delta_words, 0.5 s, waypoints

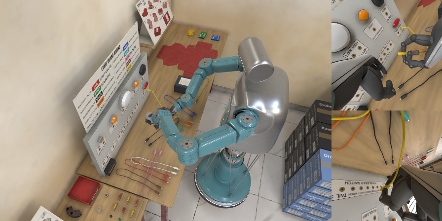R -61 1178 947, -100 -2 7, -6 70 -71, 1, tips 19 35 106, 18 56 108, 6 45 63. L -76 1166 854, 0 100 0, 72 0 -69, 12, tips 17 -28 106, 18 -66 107, 6 -43 74. Base. Camera 1329, 0 77 64, 100 0 0

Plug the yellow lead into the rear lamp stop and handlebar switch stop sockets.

R left 72 down 48 away 106 tipnear 1 cw 14 tipright 4 close 1t501512494i503488492m500501499 L left 7 down 19 away 6 ccw 6 tipleft 1 open 1t500500501i500500500m499500500 B500500500
